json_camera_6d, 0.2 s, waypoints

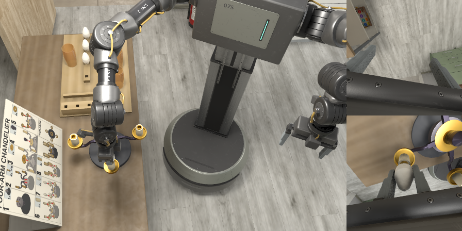R -228 148 1265, -6 53 84, 1 -84 54, 34. L 388 96 1061, -6 53 85, 94 32 -13, 110. Base. Camera 1369, 6 -53 -85
{"right": {"position": [-0.228, 0.148, 1.265], "rotation": [-0.998, -0.044, -0.048, 0.011, -0.845, 0.535], "gripper": 0.034}, "left": {"position": [0.388, 0.096, 1.061], "rotation": [0.340, -0.787, 0.515, 0.938, 0.321, -0.128], "gripper": 0.110}, "base": [0.000, 0.000, 0.000]}

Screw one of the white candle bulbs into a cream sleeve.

{"right": {"position": [-0.228, 0.148, 1.265], "rotation": [-0.871, -0.446, 0.206, 0.486, -0.724, 0.488], "gripper": 0.029}, "left": {"position": [0.387, 0.096, 1.061], "rotation": [0.340, -0.787, 0.515, 0.938, 0.321, -0.129], "gripper": 0.110}, "base": [0.000, 0.000, 0.000]}
